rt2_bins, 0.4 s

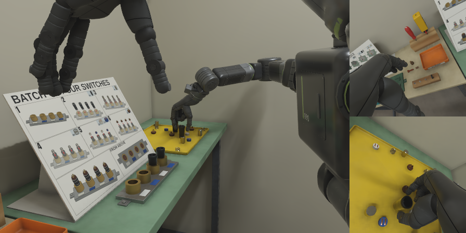R 448 -416 50, 0 0 -100, 89 -46 0, 24, tips 15 19 124, 15 75 126, 6 43 74, -10 40 66, -21 40 59. L 439 369 311, 0 0 -100, -100 0 0, 96, tips 15 12 123, 21 -106 124, 4 -106 125, -13 -107 122, -28 -104 102. Base. Camera 325 672 343, 13 -97 -22, -99 -13 -2

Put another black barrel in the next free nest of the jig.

0 128 129 128 128 128 128 232 128 138 128 128 118 128 128 128 128 128 128 128 128 128 128 128 128 128 128 128 128 0 128 128 128 128 128 128 128 128 128 128 128 128 128 128 128 128 128 128
